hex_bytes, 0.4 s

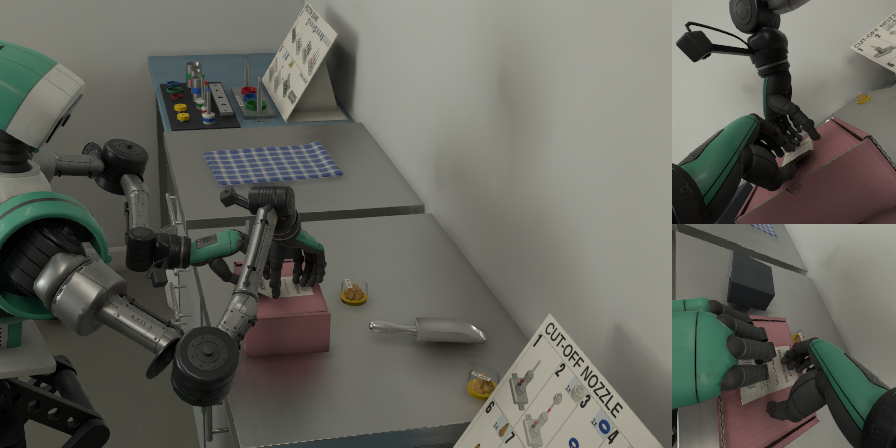R -57 883 1614, -7 100 -7, 51 10 85, 60, tips 15 9 125, 21 84 125, 4 83 125, -13 85 121, -28 87 109. L -110 878 1630, 71 69 14, -69 72 -10, 17, tips 15 -29 124, 21 -60 126, 4 -61 125, -12 -61 121, -27 -63 109. Base. Camera 1851, 2 43 91, 100 -4 0

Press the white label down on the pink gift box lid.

80080080080080080054F8008008008008008007FF8127FF8008008008008008008048397A7800800800DAC7FC7E3804800800800800800800800800800800800800800800800
